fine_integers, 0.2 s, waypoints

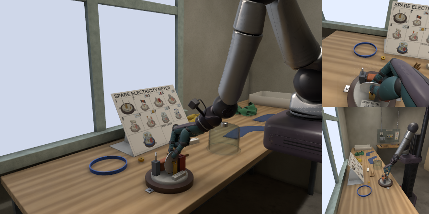R 393 275 105, 11 49 -86, 98 -18 2, 0, tips 14 40 124, 16 53 126, 7 45 62, -11 43 55, -22 41 51. Base. Camera -126 844 439, 69 -69 -21, -71 -71 -2
39328,27454,10509,-21092,-17750,-5901,0,1437,3985,12403,1644,5273,12552,653,4479,6247,-1054,4330,5549,-2202,4146,5092,0,0,0

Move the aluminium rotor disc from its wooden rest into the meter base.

39327,27467,10437,-21094,-17761,-5885,0,1492,3387,12399,1549,5915,12549,652,4453,6262,-1027,4278,5563,-2156,4141,5091,-1,7,0
